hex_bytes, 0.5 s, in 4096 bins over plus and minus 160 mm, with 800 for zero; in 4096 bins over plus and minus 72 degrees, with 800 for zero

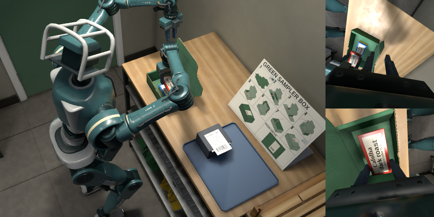R 68 1373 1170, 0 100 0, -90 0 -43, 56. L 79 1258 1344, 5 99 -12, 76 4 65, 30. Base. Camera 1490, 2 81 59, 100 -3 0

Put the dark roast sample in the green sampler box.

72080DAA580080080094F800800800800800800B9A800800800
